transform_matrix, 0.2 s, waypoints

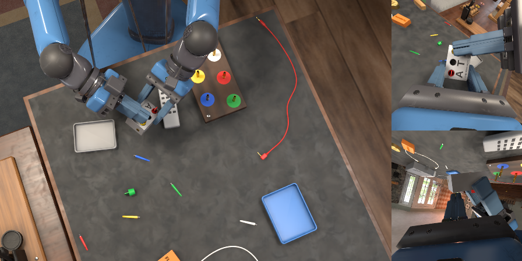R 403 127 185, 33 84 -44, -90 13 -42, 0. L 379 134 143, 65 -48 -59, -51 -85 12, 50. Base. Camera 668 289 1293, -22 -3 -98, -14 99 0
right matrix: 0.299 -0.897 0.327 0.403 -0.533 0.127 0.836 0.127 -0.791 -0.424 -0.440 0.185; gripper: 0.000
left matrix: 0.557 -0.514 0.652 0.379 -0.227 -0.850 -0.475 0.134 0.798 0.116 -0.591 0.143; gripper: 0.050
base: 0.000 0.000 0.000

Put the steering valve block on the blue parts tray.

right matrix: 0.297 -0.896 0.331 0.404 -0.541 0.128 0.831 0.127 -0.787 -0.426 -0.447 0.182
left matrix: 0.547 -0.514 0.661 0.378 -0.221 -0.850 -0.478 0.135 0.808 0.116 -0.578 0.147; gripper: 0.040
